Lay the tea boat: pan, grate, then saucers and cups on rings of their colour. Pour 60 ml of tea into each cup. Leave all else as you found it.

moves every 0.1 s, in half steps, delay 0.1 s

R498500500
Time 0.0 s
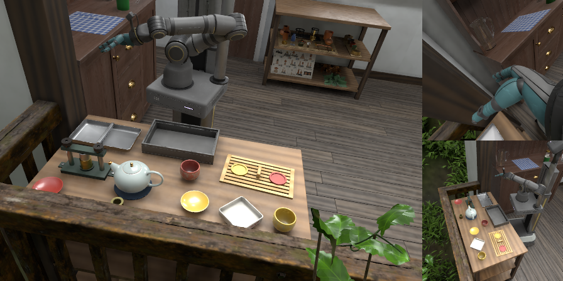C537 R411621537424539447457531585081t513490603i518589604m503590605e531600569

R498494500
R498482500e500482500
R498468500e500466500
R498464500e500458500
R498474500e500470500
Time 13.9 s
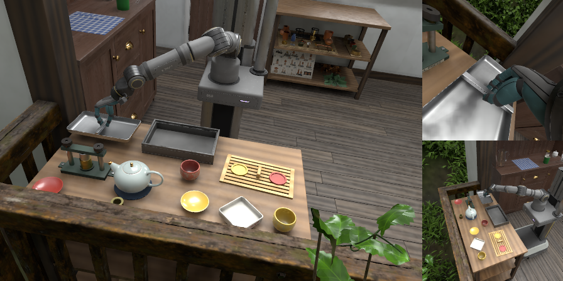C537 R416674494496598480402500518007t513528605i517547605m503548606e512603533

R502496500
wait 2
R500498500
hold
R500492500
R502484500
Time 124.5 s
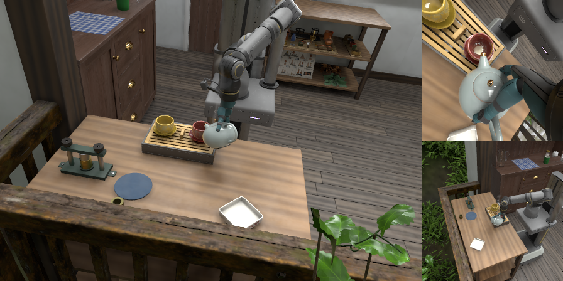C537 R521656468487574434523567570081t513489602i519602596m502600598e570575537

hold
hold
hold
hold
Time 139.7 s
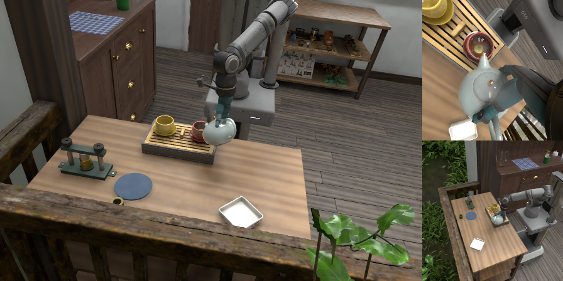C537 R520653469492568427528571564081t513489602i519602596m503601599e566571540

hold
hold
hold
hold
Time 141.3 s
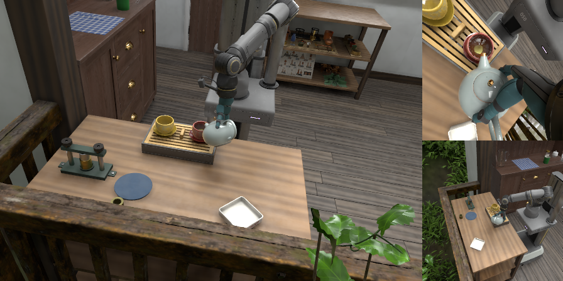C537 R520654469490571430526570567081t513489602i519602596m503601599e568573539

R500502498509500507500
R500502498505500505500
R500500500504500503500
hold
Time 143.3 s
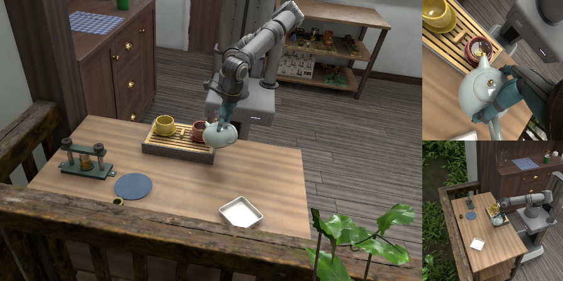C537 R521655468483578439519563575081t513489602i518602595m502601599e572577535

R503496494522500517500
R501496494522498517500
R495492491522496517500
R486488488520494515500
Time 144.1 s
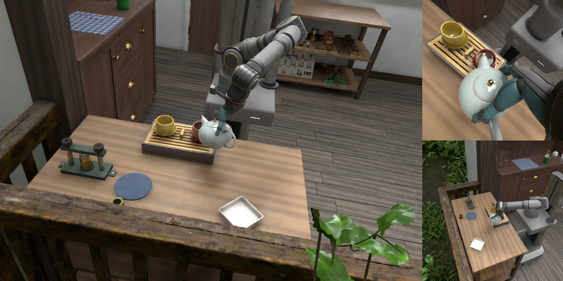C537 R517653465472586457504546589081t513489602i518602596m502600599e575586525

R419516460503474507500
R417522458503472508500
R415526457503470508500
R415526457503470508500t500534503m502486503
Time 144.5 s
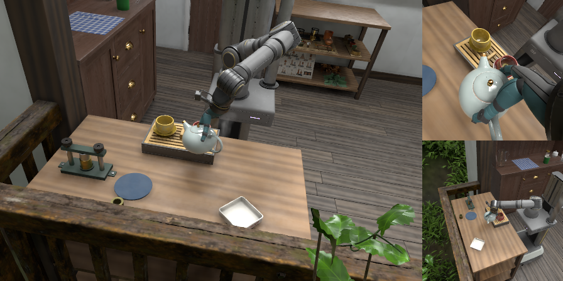C537 R503655458476586455488543589081t513489602i518602596m502600599e567589516

R415526457503472508500
R415526457503472508500
R415526457503472508500
R415524457503472508500
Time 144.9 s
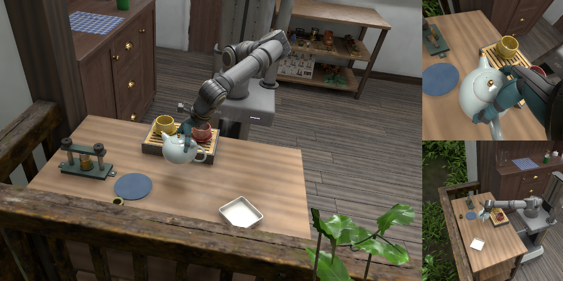C537 R488661450480586453470540587081t512489602i519602596m503601599e558594507

R415524457503472508500
R417524458503472508500
R421524460503472508500t503534503m501486503
R427522463503474508500
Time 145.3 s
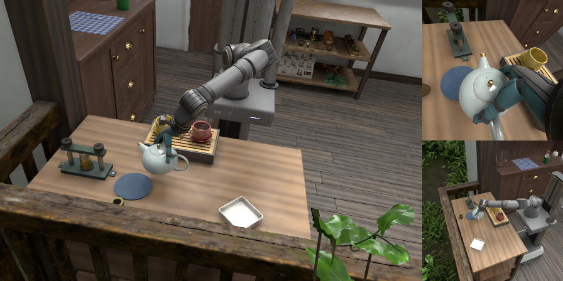C537 R473666442484587453454536581081t511489602i519602596m503601599e547600500

R436518466501478508500
R446514470501480506500
R455510475501484506500
R464508483501488504500
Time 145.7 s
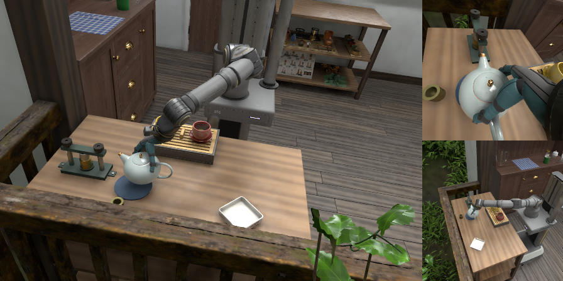C537 R461670436487587452441532574081t512489602i519602596m503601599e537607497

R477506489500492502500
R485500494498494502500t504534503i498480507m500486503
R492498497
hold
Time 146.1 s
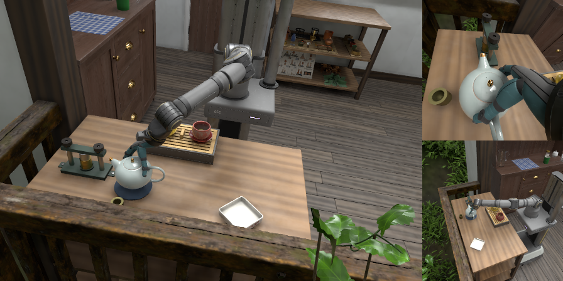C537 R456672433489587452436531570081t512489602i519602596m502601599e531610496

hold
hold
hold
hold
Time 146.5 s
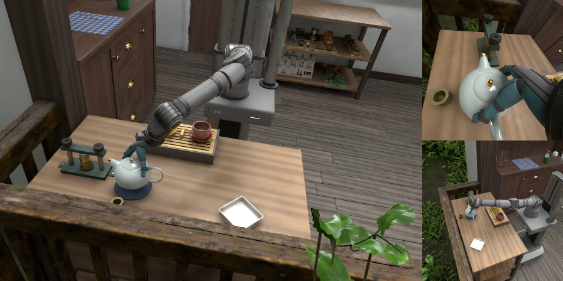C537 R455672433489587451435531570081t513489602i518602595m501601599e531610496

hold
hold
hold
R500498502
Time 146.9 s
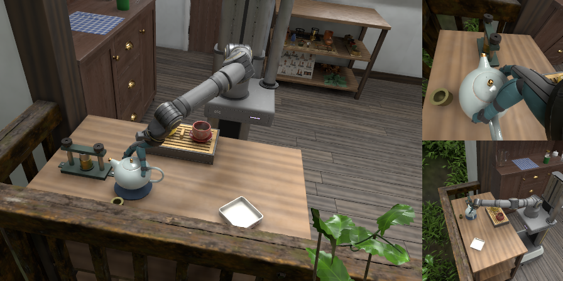C537 R455672433489587451435531570081t513489602i518602595m501601599e531610496

R499502504500500502500
R499508504t501534503m502486503
R499514504499500504500
R497516504
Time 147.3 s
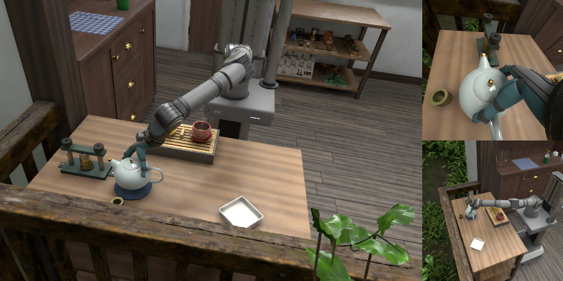C537 R455673433488587451435530570081t513489602i518602595m502601599e532610496

R497514504499500504500
R497510504
R500506502
hold
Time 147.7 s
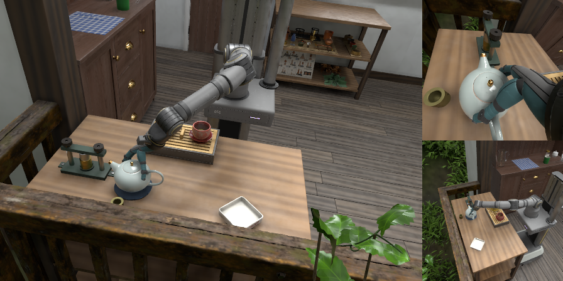C537 R455676434487586451434529570081t512489602i518602595m502601599e533612496

hold
hold
R500500500t501517504i500490505m501493502
Rt500499500i500500501m500500501
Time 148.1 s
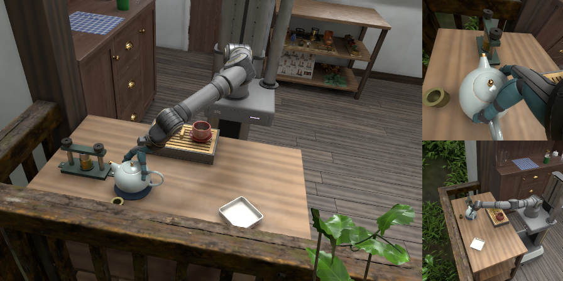C537 R455677434486586451434529570081t512489602i518602595m502601599e533612496

Rt499499499i500501499m500501499
Rt501498499i500501499m500501499
Rt500499499i500502498m500502498
Rt501498499i500502498m500502498
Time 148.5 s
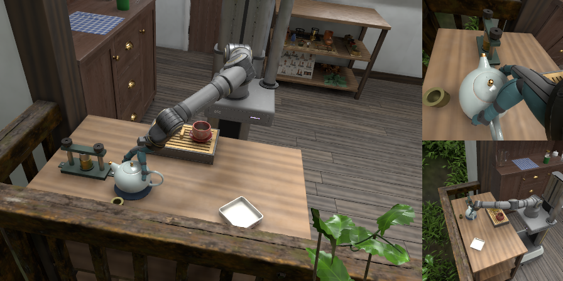C537 R455677434486586451434529570081t513487601i518605594m502603598e533612496

Rt499489494i500504496m501508493
Rt500486491m501507494
Rt500488492i499503498
Rt500493495
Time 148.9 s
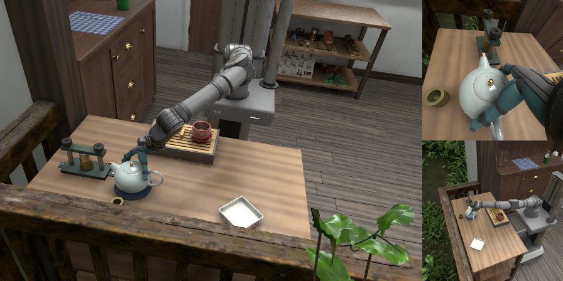C537 R455677434486586451434529570081t513477596i518608591m502609592e533612496

Rt500496496
Rt500497497m501500500
hold
hold
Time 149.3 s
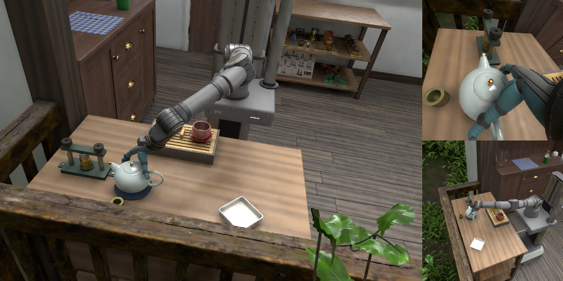C537 R455677434486586451434529570081t513470590i517610590m503611591e533612496

R499494504t500502503i500496503m500497503
R501484508t500508507i500491507m500491507
R504470517t500511508i500490507m500490507
R506456525t500507505i500496502m500498500e527468508
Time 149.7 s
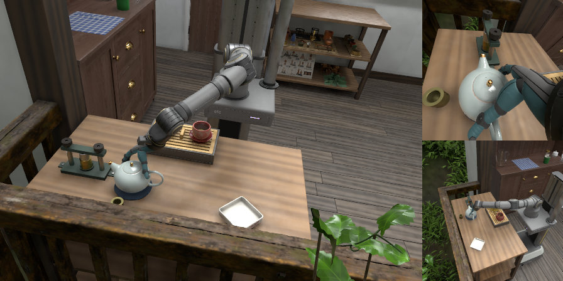C537 R455676434486586451434529570081t513472592i517606593m504608594e533611496

R510446532t500496497i500498501m500498501
R513442536500502500500t500499499i500497502m500496503
R520446541500504502500i500497502m500496503
R532454547499506506500i500497502m500496503
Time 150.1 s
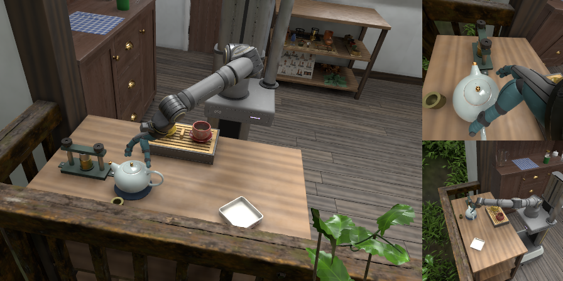C537 R457667439486586451434529570081t513475595i517600597m504602597e539604498

R552464556500508512500t500502501
R571474567499512518500t500502502m500499501
R584482575499516522500t500503502
R590484578499518524500t500511505i500493503m500495502
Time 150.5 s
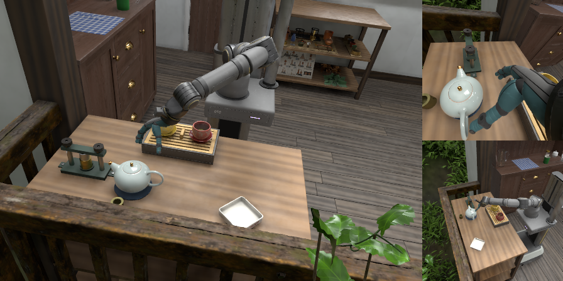C537 R465660449479585451436526572081t513478597i517597599m504598600e552597503

R591486580499518524500t500499500i501500500m500500501
R593488580500518524500t500503501i500499500m500499500
R593492580500518524500t500497499i500504499m500502499
R593494580500518524500
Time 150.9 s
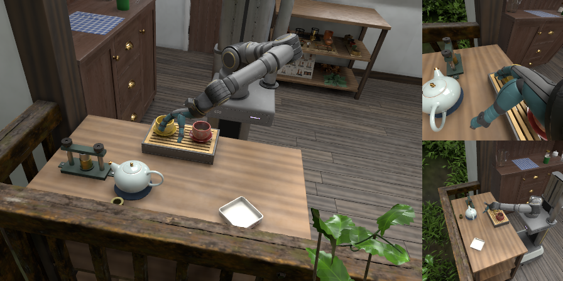C537 R481657464461580453441517579081t513482599i518595600m504597601e575597515

R591498580501516522500
R591502580503516523500
R588504576503516523500
R583504571503516523500
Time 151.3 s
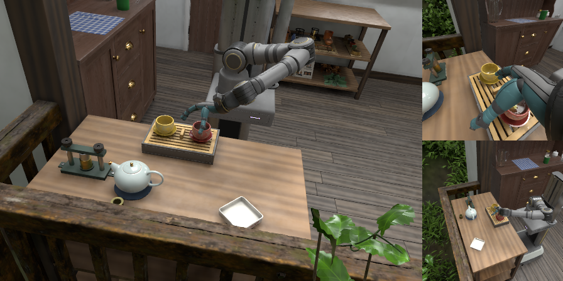C537 R498656478446573458447509584081t513481599i518598599m504598601e592605531

R568504558501514518500
R554502548502512514500
R538502534503510510500
R523502520
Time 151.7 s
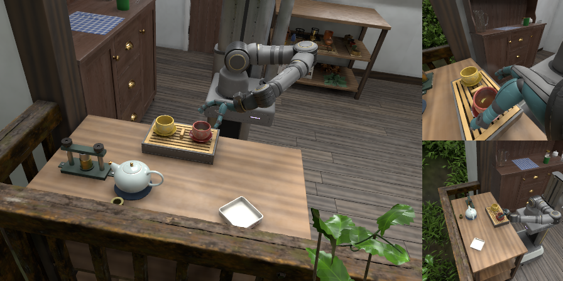C537 R511657490434566464453502588081t513481599i518598599m504598601e600613547

R511502510
hold
hold
hold
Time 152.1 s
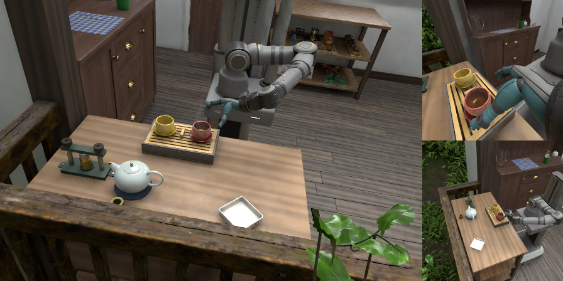C537 R514657493432564466456500590081t513481599i518598599m504598601e601615550

hold
hold
R498500498
R496500497
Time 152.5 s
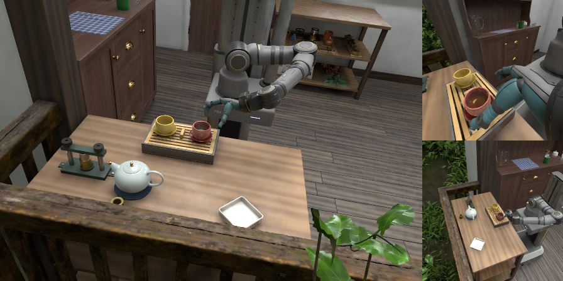C537 R514657493432564466456500590081t513481599i518598599m504598601e601615550

hold
R496500497
hold
hold
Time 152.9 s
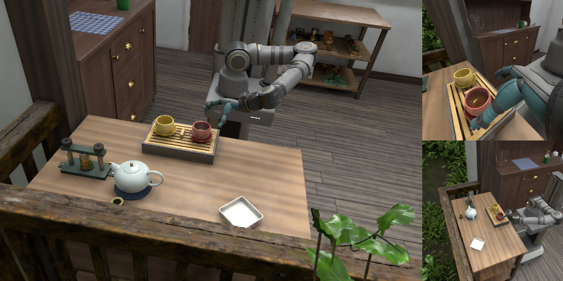C537 R514657492432565466456500590081t513481599i518598599m504598601e601615550

hold
R496504497
R490510497
R483522491
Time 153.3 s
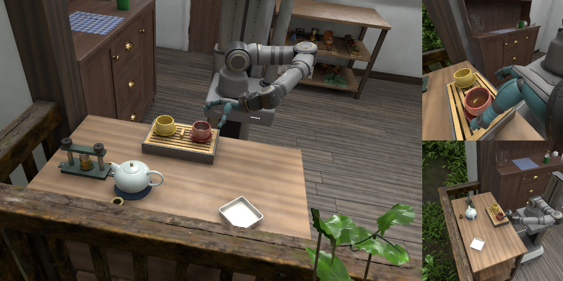C537 R514657492432565466456500590081t513481599i518598599m504598601e601615550

R475530488
R472536486
R472538486
R474534486
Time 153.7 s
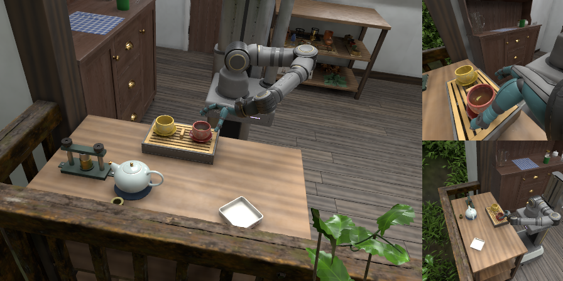C537 R510662490432565466456500590081t513481599i518598599m504598601e600617545

R475530488500500500500
R481522491
R487516494
R492508497
